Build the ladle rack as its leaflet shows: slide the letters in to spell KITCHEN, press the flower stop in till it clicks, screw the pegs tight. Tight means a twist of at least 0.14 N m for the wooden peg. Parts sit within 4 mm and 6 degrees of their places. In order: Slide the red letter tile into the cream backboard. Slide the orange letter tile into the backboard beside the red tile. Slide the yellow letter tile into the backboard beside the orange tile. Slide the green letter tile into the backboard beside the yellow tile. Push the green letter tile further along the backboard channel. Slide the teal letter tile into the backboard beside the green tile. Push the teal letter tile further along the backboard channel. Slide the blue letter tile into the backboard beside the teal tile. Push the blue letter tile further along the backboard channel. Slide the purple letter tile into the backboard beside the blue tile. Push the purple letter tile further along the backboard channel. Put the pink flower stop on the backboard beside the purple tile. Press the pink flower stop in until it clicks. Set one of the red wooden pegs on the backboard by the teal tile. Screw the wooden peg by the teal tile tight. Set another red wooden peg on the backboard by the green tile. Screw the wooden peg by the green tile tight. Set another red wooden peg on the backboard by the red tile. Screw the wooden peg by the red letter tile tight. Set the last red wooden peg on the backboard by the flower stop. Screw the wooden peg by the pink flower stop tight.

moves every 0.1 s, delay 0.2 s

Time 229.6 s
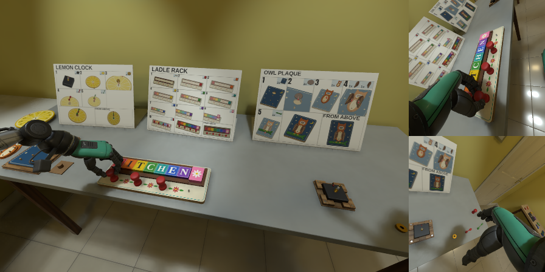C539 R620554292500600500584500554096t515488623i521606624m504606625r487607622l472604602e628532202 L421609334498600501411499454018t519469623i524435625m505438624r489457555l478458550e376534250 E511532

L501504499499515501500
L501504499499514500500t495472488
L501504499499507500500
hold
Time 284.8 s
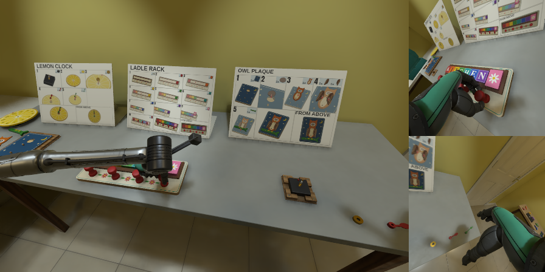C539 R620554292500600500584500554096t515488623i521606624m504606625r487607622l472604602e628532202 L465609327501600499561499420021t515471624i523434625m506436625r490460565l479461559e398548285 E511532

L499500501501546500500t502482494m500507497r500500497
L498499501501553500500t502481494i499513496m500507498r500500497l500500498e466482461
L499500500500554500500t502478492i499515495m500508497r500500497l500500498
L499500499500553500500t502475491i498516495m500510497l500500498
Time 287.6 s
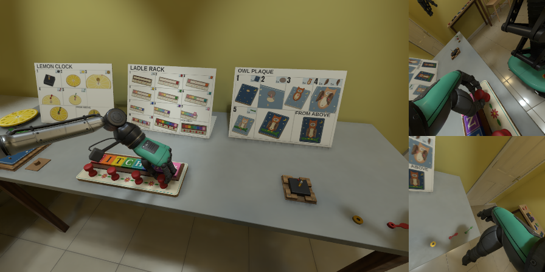C539 R620554292500600500584500554096t515488623i521606624m504606625r487607622l472604602e628532202 L465609327502600500404501528017t519469624i525433625m505440624r490457556l478458551e389543277 E511532

Lt496474490i496520493m501506498
hold
Lt495474490
hold
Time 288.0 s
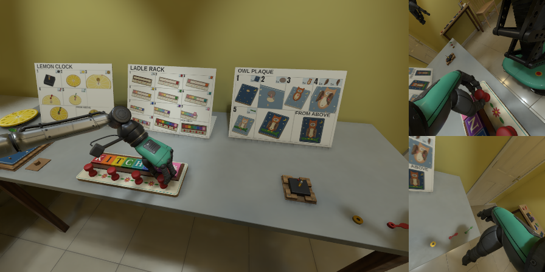C539 R620554292500600500584500554096t515488623i521606624m504606625r487607622l472604602e628532202 L465609328501600500408501540017t519469624i524433625m506441624r490457556l478458551e391543279 E511532

L499502499500493501500
L498499499500486501500t501482494i498515496m500503499
L497498499500483500500t505505502i500499501m500498501
L499498499500485500500t504518505i502484504m500495501r500501502l500501501
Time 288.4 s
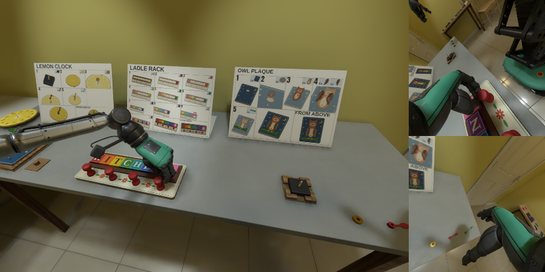C539 R619554292500600500584500554096t515488623i521606624m504606625r487607622l472604602e628532202 L465609327501600500405501532000t511453618i522448621m507443623r490457556l478458551e389543277 E511532

L500499500500491500500t503523505i502480503m500488501r500502506l501502505
L500498500t502526503i501481501m500483501r500501505l500501504
L500497500t503524501m500485501r500501503l501502504e500495501
L500494500t502514501i500495500r500500502l500501504
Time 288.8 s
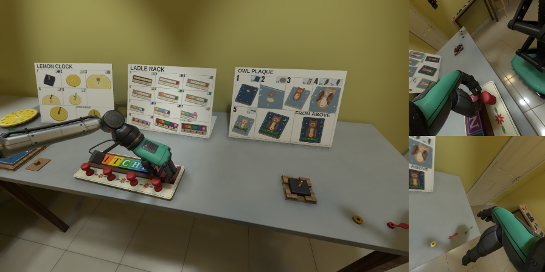C539 R620554292500600500584500554096t515488623i521606624m504606625r487607622l472604602e628532202 L465609327501600500402501518030t514475624i524428625m507432624r490459560l478460554e387542274 E511532

L500487500t500503500r500500502l501501504
L500482499t499497500r500500502
L499486500t499496500r500500502
L499494500r500500502l500500501
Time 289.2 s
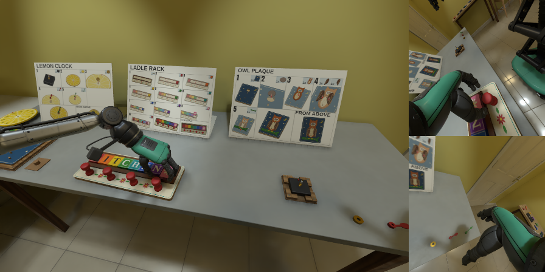C539 R620553292500600500584500554096t515488623i521606624m504606625r487607622l472604602e628532202 L465604327501600500402501518048t515486624i524422625m507423625r490459563l479461559e387540274 E511532

Lr500500502
hold
L500498500r500501501
L500488498r500501501
L499476495t500503500i500497500m500496500
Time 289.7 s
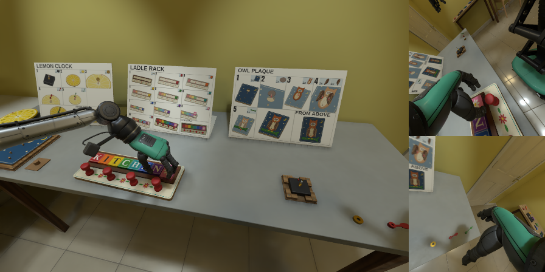C539 R620553292500600500584500554096t515488623i521606624m504606625r487607622l472604602e628532202 L465602327501600500402501518046t515484624i524422625m507423625r490459565l478461560e387540273 E511532

L495465486499500500500t500508500i500491500m500491500
L490460475t500514500i500486500m500486500
L487459468t500514500i500486500m500486500
L487460465499500500500
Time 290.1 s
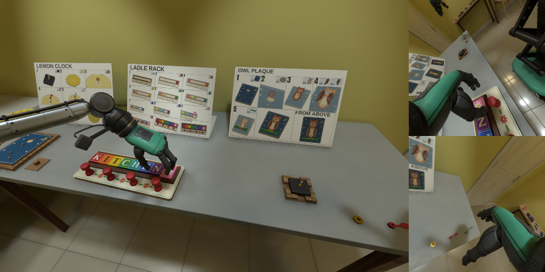C540 R620554292500600500584500554096t515488623i521606624m504606625r487607622l472604602e628532202 L464592323501600499402501518057t515489624i524417625m507417625r490460566l478461560e383537268 E511532

L488464466
L489468470498500501500
L491475477
L494482483
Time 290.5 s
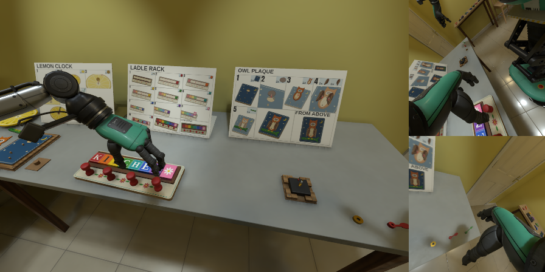C539 R620553292500600500584500554096t515488623i521606624m504606625r487607622l472604602e628532202 L458576310501600499402501518080t515501624i524406625m507406625r490460566l478461560e378534256 E511532

L497490491
hold
hold
hold
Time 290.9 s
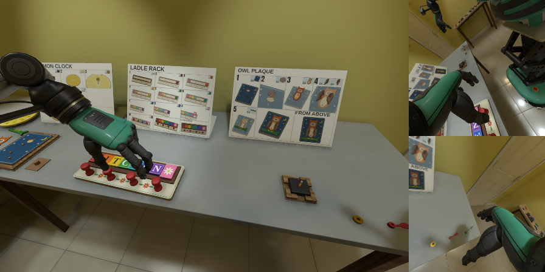C539 R620553292500600500584500554096t515488623i521606624m504606625r487607622l472604602e628532202 L456570304500600498402500518080t515501624i524406625m507406625r490460566l478461560e376533252 E511532

hold
L500500499
hold
hold
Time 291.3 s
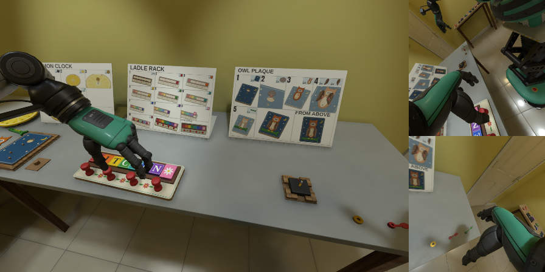C539 R620554292500600500584500554096t515488623i521606624m504606625r487607622l472604602e628532202 L456570304500600497402500518080t515501624i524406625m507406625r490460566l478461560e376533253 E511532

hold
hold
hold
hold
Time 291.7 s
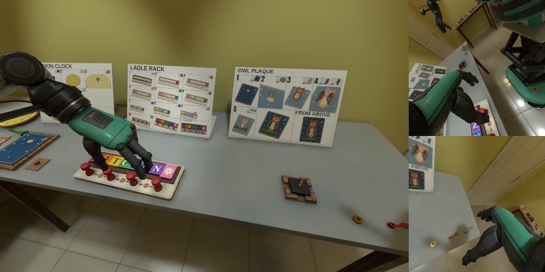C539 R620554292500600500584500554096t515488623i521606624m504606625r487607622l472604602e628532202 L456570304500600497402500518080t515501624i524406625m507406625r490460566l478461560e376533252 E511532

hold
hold
hold
hold
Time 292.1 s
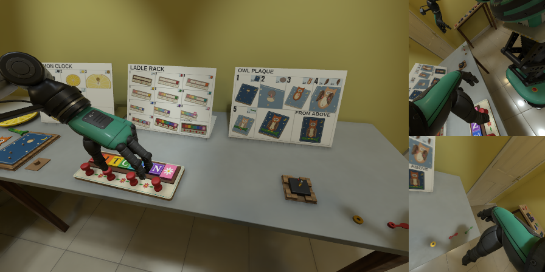C539 R620554292500600500584500554096t515488623i521606624m504606625r487607622l472604602e628532202 L456570304500600497402500518080t515501624i524406625m507406625r490460566l478461560e376533252 E511532

done
